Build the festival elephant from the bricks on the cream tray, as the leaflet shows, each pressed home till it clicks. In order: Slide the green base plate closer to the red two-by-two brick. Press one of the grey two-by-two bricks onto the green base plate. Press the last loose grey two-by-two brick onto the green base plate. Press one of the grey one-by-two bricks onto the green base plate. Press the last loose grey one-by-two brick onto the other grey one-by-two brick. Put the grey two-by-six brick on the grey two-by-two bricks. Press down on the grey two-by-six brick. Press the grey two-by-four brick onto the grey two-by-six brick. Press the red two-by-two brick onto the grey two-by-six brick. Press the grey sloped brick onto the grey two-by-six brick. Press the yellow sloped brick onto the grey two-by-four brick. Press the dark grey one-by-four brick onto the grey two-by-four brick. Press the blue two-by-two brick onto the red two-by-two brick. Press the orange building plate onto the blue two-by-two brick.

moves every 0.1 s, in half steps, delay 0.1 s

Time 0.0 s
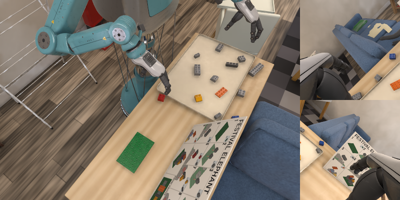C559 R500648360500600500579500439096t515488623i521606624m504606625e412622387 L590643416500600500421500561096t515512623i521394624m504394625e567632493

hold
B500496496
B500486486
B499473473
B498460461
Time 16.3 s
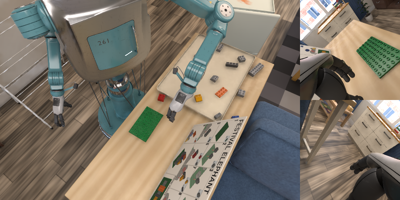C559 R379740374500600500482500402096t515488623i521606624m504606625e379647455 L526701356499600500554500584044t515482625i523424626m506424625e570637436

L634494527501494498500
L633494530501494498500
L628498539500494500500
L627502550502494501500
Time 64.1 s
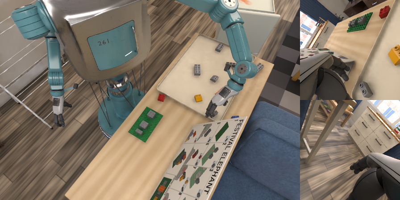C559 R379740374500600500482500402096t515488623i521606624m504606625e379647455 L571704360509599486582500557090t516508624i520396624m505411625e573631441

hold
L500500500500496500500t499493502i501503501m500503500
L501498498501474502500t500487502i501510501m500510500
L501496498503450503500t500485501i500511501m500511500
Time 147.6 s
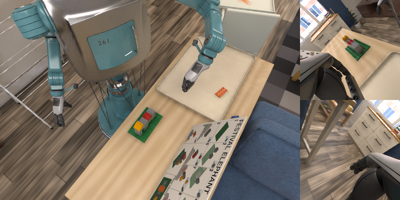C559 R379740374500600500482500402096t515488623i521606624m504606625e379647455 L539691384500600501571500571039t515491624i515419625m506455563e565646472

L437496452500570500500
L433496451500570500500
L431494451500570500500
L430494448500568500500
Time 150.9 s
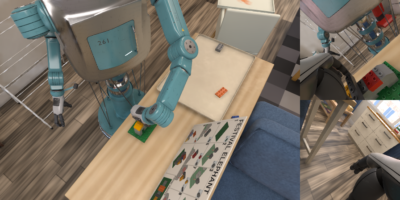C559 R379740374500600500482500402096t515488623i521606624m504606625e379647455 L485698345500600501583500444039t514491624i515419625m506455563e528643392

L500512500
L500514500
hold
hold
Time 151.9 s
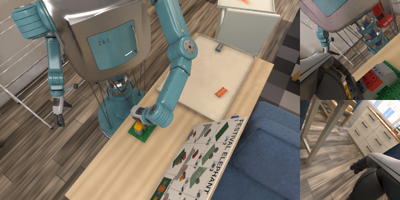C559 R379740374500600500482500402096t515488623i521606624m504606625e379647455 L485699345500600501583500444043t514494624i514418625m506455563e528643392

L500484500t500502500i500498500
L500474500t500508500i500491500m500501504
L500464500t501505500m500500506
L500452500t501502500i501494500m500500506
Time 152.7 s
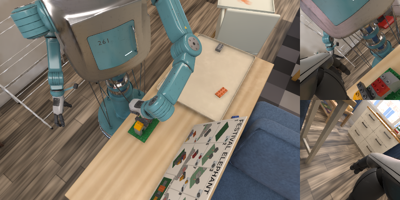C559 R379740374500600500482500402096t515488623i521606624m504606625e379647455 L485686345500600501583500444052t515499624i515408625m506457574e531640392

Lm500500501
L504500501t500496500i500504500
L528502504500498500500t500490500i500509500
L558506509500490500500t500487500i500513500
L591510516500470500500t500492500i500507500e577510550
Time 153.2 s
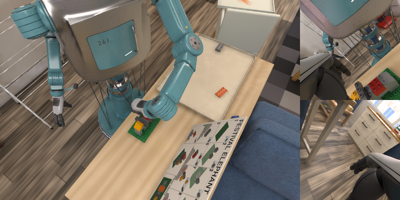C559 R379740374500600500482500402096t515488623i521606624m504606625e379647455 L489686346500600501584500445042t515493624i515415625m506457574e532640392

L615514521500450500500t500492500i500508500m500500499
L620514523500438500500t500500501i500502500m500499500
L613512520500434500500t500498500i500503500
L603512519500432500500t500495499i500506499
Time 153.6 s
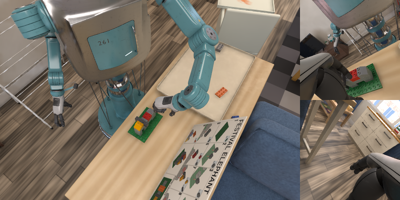C559 R379740374500600500482500402096t515488623i521606624m504606625e379647455 L512689350500600501598500480032t515486625i515422625m506456574e550643406

L597514518500430500500t501484497i501516497m500500497
L593516517500430500500t500499500i500501500m500501500
L591516516500432500500i500494501
L589516516498432499500m500500502e535494581
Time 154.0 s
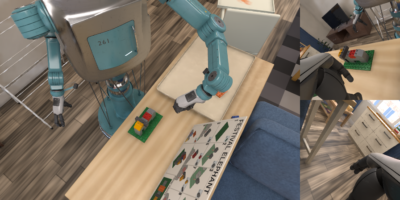C559 R379740374500600500482500402096t515488623i521606624m504606625e379647455 L533692354500600501595500531020t515478624i516430624m506457573e562645426

L587518515498432499500
L587518515500432500500
L589520516500430500500
L591520516498430499500
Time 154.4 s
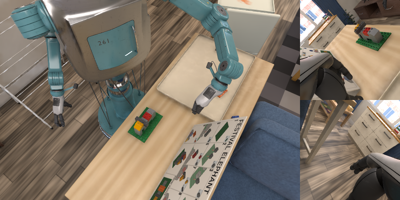C559 R379740374500600500482500402096t515488623i521606624m504606625e379647455 L552695357499600501568500574027t515482624i516424625m506456574e568644442

L597522518501432498500
L605522512501432498500
L612522503500432500500
L616518482498440499500
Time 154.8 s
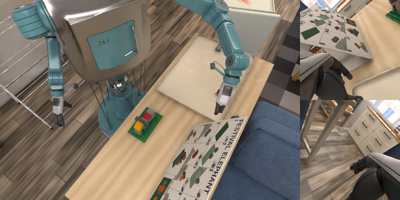C559 R379740374500600500482500402096t515488623i521606624m504606625e379647455 L573700360500600500523500597027t515482624i516424625m506456574e569643452

L611514462499450498500
L584518456501470498500
L552524465
L525518480
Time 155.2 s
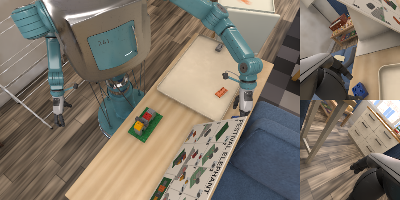C559 R379740374500600500482500402096t515488623i521606624m504606625e379647455 L594704354499600500493500600027t515482624i516424625m506456574e568644445

hold
hold
hold
L498516499
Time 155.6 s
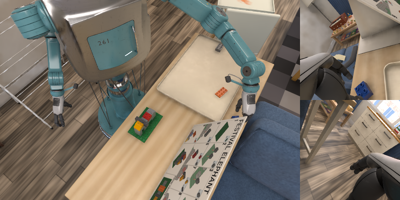C559 R379740374500600500482500402096t515488623i521606624m504606625e379647455 L596705352500600500493500600027t515482624i516424625m506456574e567644440

L498532499
L498536499
L499532498
L500524500
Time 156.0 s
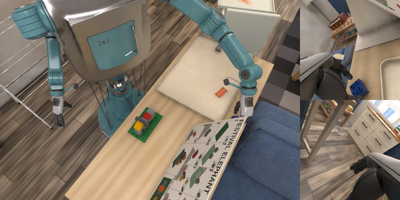C559 R379740374500600500482500402096t515488623i521606624m504606625e379647455 L596712352500600500493500600027t515482624i516424625m506456574e565647438

L500518500
L500510500
hold
hold
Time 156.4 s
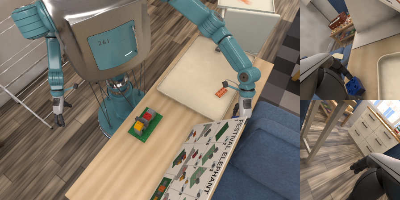C559 R379740374500600500482500402096t515488623i521606624m504606625e379647455 L596714352500600500493500600027t515482624i516424625m506456574e564648437

hold
Lt500494500i499504500
hold
Lt500495500i500504500
Lt500496500i500504500
Lt500496500i500504500
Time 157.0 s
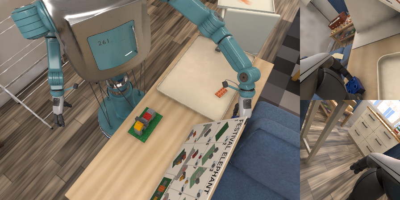C559 R379740374500600500482500402096t515488623i521606624m504606625e379647455 L596714352500600500493500600020t515477624i515428625m506456574e564648437

Li500504500
Lt500499500i500502500
Lt501493498i501508498m500500499
Lt501484496i502516496m500500497
Lt502477493i503522493
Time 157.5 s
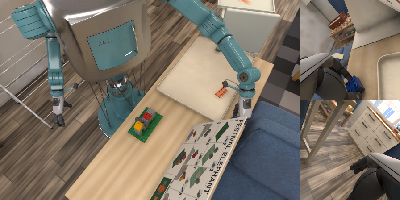C559 R379740374500600500482500402096t515488623i521606624m504606625e379647455 L596714352500600500493500600015t515474624i515432625m506456574e564648437

L500496500t502478493m500500497
L500488500t502477493i503522493m500500497
L500478500m500500497
L500468500m500500497
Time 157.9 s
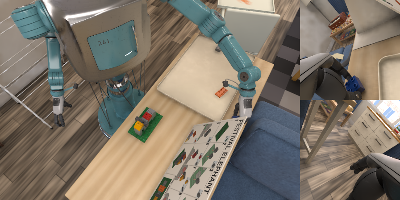C559 R379740374500600500482500402096t515488623i521606624m504606625e379647455 L595713352500600500493500600014t515473624i515432625m507456570e564647437

L500464500
L500464500m500500497
L500472500
L500486500m500500497e507488504
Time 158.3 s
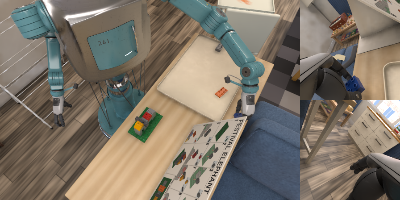C559 R379740374500600500482500402096t515488623i521606624m504606625e379647455 L595705352500600500493500600014t515473624i515432625m507456566e566645440

hold
hold
Lm500499498
L487498509500502500500
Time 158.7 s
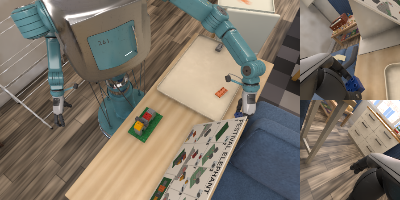C559 R379740374500600500482500402096t515488623i521606624m504606625e379647455 L596704352500600500493500600014t515473624i515432625m507456564e567644440

L469490522500506500500
L439486536500520500500
L410488545500542500500
L395490538500560500500
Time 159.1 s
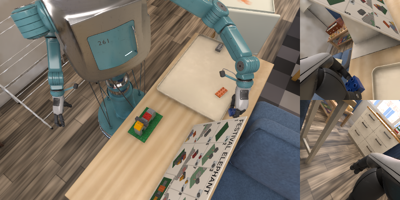C559 R379740374500600500482500402096t515488623i521606624m504606625e379647455 L586702357501600500504500600014t515473624i515432625m507455562e569643447

L396486520501568502500
L401482504501570502500
L406480493501570502500
L411480491501570502500
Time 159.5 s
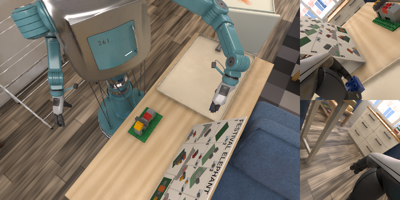C559 R379740374500600500482500402096t515488623i521606624m504606625e379647455 L565699361501600500550500587014t515473624i515432625m507455562e569643451

L416478488499570502500
L418480489500570500500
L417482491502570501500
L417482491502570501500
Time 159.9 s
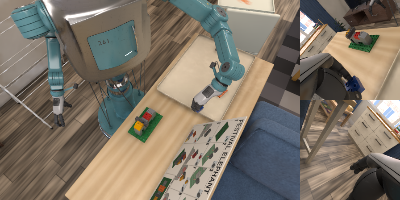C559 R379740374500600500482500402096t515488623i521606624m504606625e379647455 L547695359501600500586499551014t515473624i515432625m507455562e567644440

L418484489502568501500
L415486490502568501500e472494425
L413488491500568500500
L407486490500568500500
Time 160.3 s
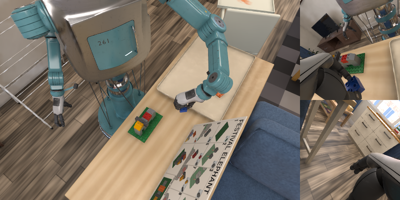C559 R379740374500600500482500402096t515488623i521606624m504606625e379647455 L529692357501600500600499502014t515473624i515432625m507455562e562644425

L399486489502568501500
L389488487502564501500
L381490486500558500500
L391496489500544500500e438480434
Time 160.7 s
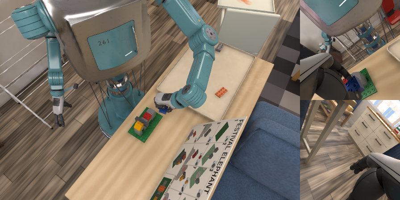C559 R379740374500600500482500402096t515488623i521606624m504606625e379647455 L506689354501600500589500454014t515473624i515432625m507455562e550643407

L419510493e458482459
L454516495500504500500
L480514498t501478493i504522493
hold
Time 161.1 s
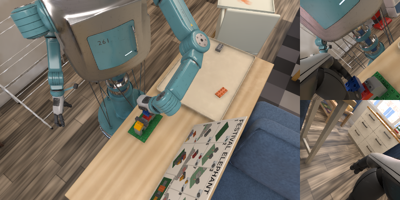C559 R379740374500600500482500402096t515488623i521606624m504606625e379647455 L491691352501600501581499442014t515473624i515432625m507455562e540641397

hold
hold
hold
hold
hold
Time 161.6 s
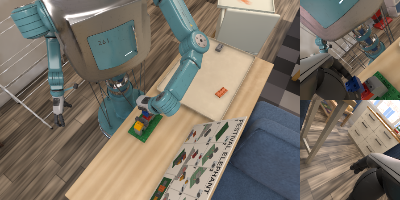C559 R379740374500600500482500402096t515488623i521606624m504606625e379647455 L491691352501600500581500442014t514473624i516432625m507455562e539641397

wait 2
L500512500499494502500
L500522500501488502500
L500526500501490502500
L500524500
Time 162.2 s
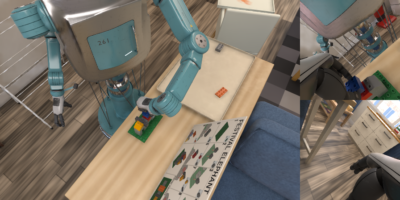C559 R379740374500600500482500402096t515488623i521606624m504606625e379647455 L491695352499600501585501447014t514473624i516432625m507455562e539644399

L499520502
L500514500
L500510500
L500512500t504478493
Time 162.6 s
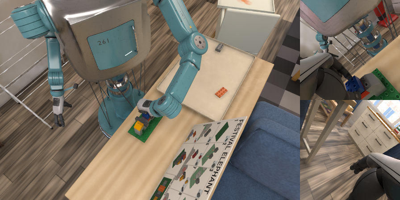C559 R379740374500600500482500402096t515488623i521606624m504606625e379647455 L491698352499600501585501447014t514473624i516432625m507455562e539645399

L500518500
L500520500
L500516500
hold
hold
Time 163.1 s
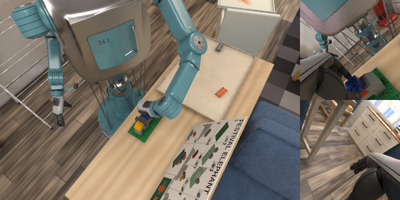C559 R379740375500600500482500402096t515488623i521606624m504606625e379647455 L491699352499600500585501447014t515473624i516432625m507455562e538645399

L500508500t501489497i501511497
L500502500t499500500i500500501
L500500500t500501500i500499500
L500500500t500501500i500499500
L500494500t500501500i500499500
L500484500t500502500i500498500
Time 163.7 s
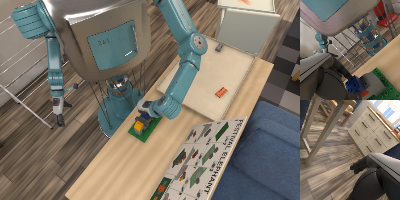C559 R379740374500600500482500402096t515488623i521606624m504606625e379647455 L491699352499600501585501447017t515475624i516430625m507455562e538645399

L500472500t500508500i500493500m500501504
L500464500m500501506
L500452500t500505500i499497500m500500507
L500444500m500500506
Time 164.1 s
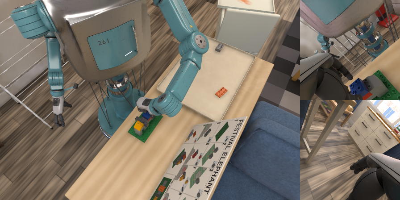C559 R379740374500600500482500402096t515488623i521606624m504606625e379647455 L491693352499600501585501447026t515481624i516424625m507456566e540644399

L500462500m500500505
L500486500m500500504
hold
hold
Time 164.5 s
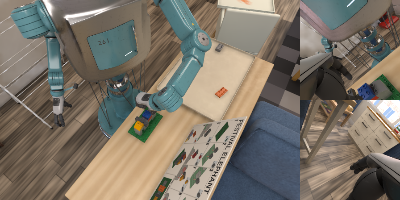C559 R379740374500600500482500402096t515488623i521606624m504606625e379647455 L491686352499600501585501447028t515483624i515424625m507456574e541641398

Li500499500
Lt500503501i500495501
Lt500512501i500486501
Lt500521501i500477500
Lt501523499i501478498
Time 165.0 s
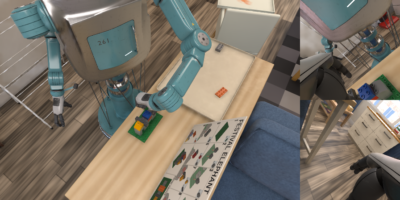C559 R379740374500600500482500402096t515488623i521606624m504606625e379647455 L491686352499600501585501447041t515491625i515413627m507456574e541641398

Lt501517497i501486497
hold
Li500497499
hold
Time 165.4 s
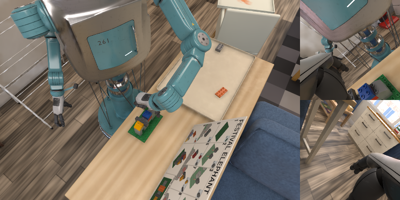C559 R379740374500600500482500402096t515488623i521606624m504606625e379647455 L491686352499600501585501447071t515512623i516395624m507456574e541641398

L504500501t500493502i500502501
L524504509498494499500t500487502i500508502
L548508520498486499500t500485500i500511502
L575510530500466500500t500488496i500512500e570508566
L589512536500446500500t499491490i499511494e584508591
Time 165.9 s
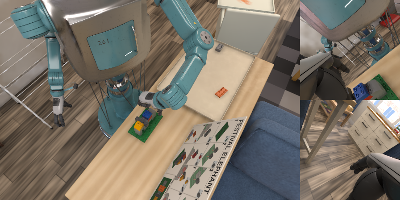C559 R379740374500600500482500402096t515488623i521606624m504606625e379647455 L496686354499600500587500451055t516499625i516403626m507456574e546642402

L589514536500436500500t500489484i499510489
L580512532499432502500t501491486i501511483
L571510529499432502500t500495492i501509488
L567510528502432501500t500497497i501503494
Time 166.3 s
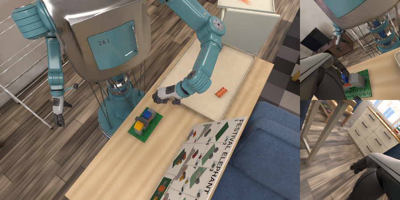C559 R379740374500600500482500402096t515488623i521606624m504606625e379647455 L514689362499600499600501493033t516485609i515419614m507456574e561644423

L566510525502432501500
L564510525500432500500t501494499i501504499m500500498
L560510524500432500500t500499499i500502499m499500500
L558510523500432500500t500501500i500501500
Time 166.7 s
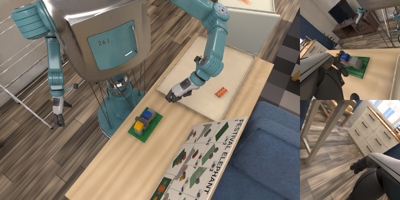C559 R379740374500600500482500402096t515488623i521606624m504606625e379647455 L528691367500600499590501543026t516481606i517424608m507456574e569642444

L558512523500432500500t500502500
L559512526500432500500m500500501
L559512526500430500500
L558514523500430500500
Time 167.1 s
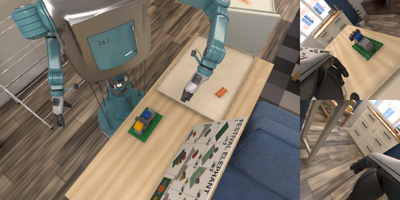C559 R379740374500600500482500402096t515488623i521606624m504606625e379647455 L542694373500600499552500585026t517482606i517425608m506456574e572636464

L558514523500432500500
L560514524500432500500
L564516525500430500500
L567518526501430498500
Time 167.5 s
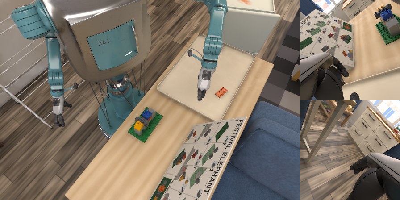C559 R379740374500600500482500402096t515488623i521606624m504606625e379647455 L553696378500600500511500599026t517482606i517425608m506456575e571634471

L571518529501430498500e496494522
L576520531500432500500
L586524533500434500500
L593530538500438500500
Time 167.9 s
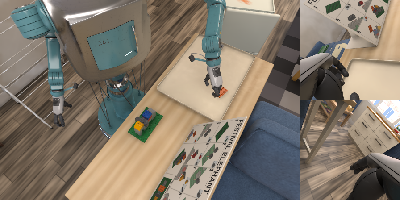C559 R379740374500600500482500402096t515488623i521606624m504606625e379647455 L569700384500600500461500592026t517482606i517425608m506456575e570632476

L580534534500460500500
L556536523
L530524511501498498500
hold
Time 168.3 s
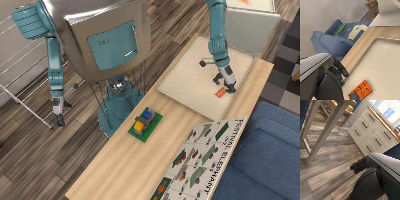C559 R379740374500600500482500402096t515488623i521606624m504606625e379647455 L585707391500600500435500576026t517482606i517425608m506456575e569633478

hold
hold
L498514499
L498528499501500502500
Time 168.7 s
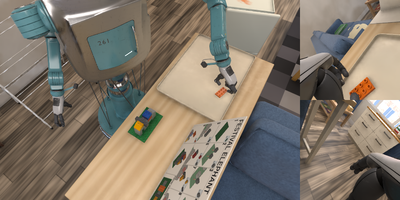C559 R379740374500600500482500402096t515488623i521606624m504606625e379647455 L586709391501600500435500576026t517482606i517425608m506456575e569634478

L498536499
L500534500
L499530502
L500524500
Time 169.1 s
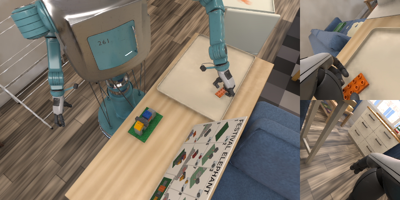C559 R379740374500600500482500402096t515488623i521606624m504606625e379647455 L586716391499600501436499576026t517482606i517425608m506456575e567638477

L500518500
L500512500
L500506500
hold
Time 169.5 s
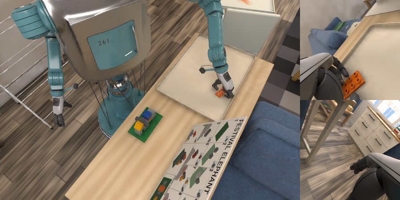C559 R379740374500600500482500402096t515488623i521606624m504606625e379647455 L586719391500600500436500576026t517482606i517425607m506456575e567640476

hold
Lt500496500i500505500
hold
hold
Lt500498500i500504501
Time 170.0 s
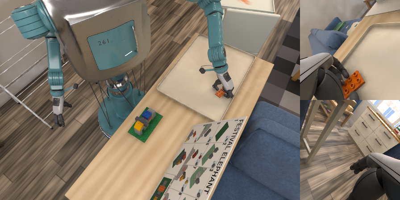C559 R379740374500600500482500402096t515488623i521606624m504606625e379647455 L586719391500600500436500576021t516479606i517429607m506456575e567640476

Li500504501
Lt500498500i500504501
Lt501496500i501505500
Lt500498499i500502499
Lt501493498i501506497m500500497
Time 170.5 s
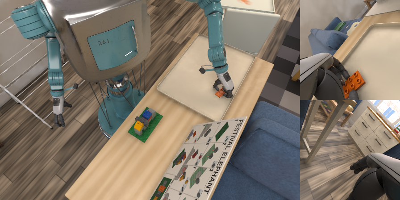C559 R379740374500600500482500402096t515488623i521606624m504606625e379647455 L586719391500600500435500576016t517476606i517433608m506456574e567640476

Lt501488496i502511495
Lt501487495i502513494m500500497
Lt501486495i502515494m500500497
Li503515494m500500497
Lm500500497
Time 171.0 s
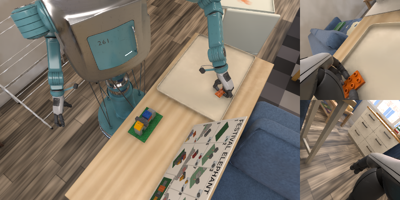C559 R379740374500600500482500402096t515488623i521606624m504606625e379647455 L586719391500600500436499576016t517475606i517433607m506456571e567640476

Li503515493m500500497
hold
Lm500500497
hold
